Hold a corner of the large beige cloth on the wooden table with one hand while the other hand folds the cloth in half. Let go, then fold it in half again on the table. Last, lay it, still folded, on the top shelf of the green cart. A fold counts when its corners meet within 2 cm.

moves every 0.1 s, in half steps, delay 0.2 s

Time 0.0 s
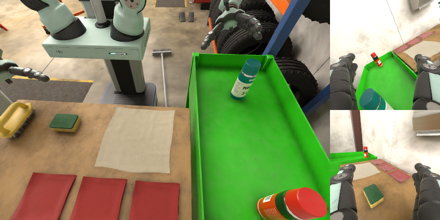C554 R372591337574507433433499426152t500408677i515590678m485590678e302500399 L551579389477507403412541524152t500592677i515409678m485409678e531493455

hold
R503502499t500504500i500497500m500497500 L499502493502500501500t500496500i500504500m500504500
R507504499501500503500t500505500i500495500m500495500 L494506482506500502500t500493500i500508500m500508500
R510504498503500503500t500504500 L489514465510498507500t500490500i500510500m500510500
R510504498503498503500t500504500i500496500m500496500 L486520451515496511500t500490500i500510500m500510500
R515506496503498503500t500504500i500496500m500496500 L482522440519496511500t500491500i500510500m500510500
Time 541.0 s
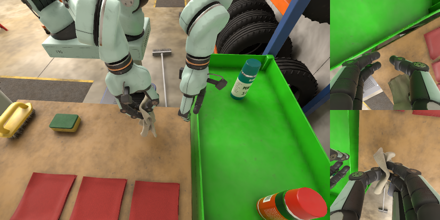C554 R474603327517599501402517495000t500491677i515508678m485508678e412526399 L513609329499599486452487413022t500523677i515478678m485478678e544525420

hold
hold
hold
hold
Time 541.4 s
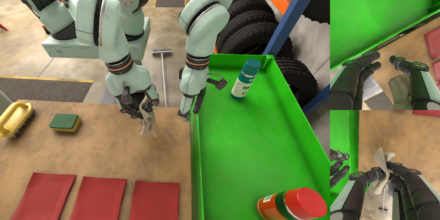C554 R474603327517599501402517495000t500491677i515508678m485508678e412526399 L513609329499599486452487413022t500523677i515478678m485478678e544525420

hold
hold
hold
hold
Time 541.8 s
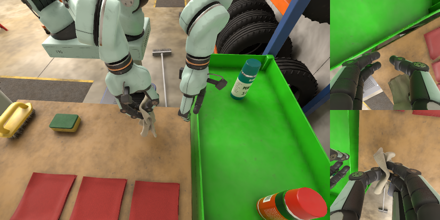C554 R474603327517599501402517495000t500491677i515508678m485508678e412526399 L513609329499599486452487413022t500523677i515478678m485478678e544525420

hold
hold
hold
hold
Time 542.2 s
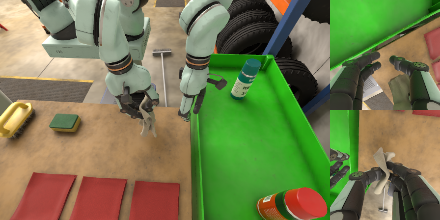C554 R474603327517599501402517495000t500491677i515508678m485508678e412526399 L513609329499599486452487413022t500523677i515478678m485478678e544525420

hold
R496506500500500496500
R489516500501500494500
R481528498500500489500
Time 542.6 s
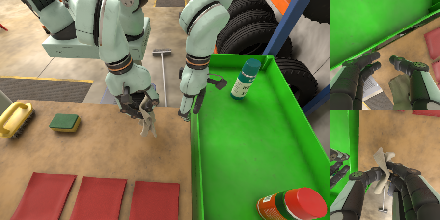C554 R474603326517599501402517495000t500491677i515508678m485508678e412526399 L513609329499599486452487413022t500523677i515478678m485478678e544525420

R473536497499500487500
R468540499501500483500
R463538499501500483500
R457538499501500483500
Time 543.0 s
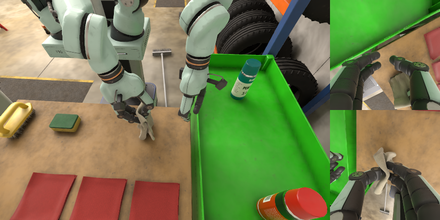C554 R470610326525597501403525495000t500491677i515508678m485508678e409520399 L513609329499599486452487413022t500523677i515478678m485478678e544525420

R455534498501500483500
R453532497501500483500
R455530498501500483500
R452530499500500485500
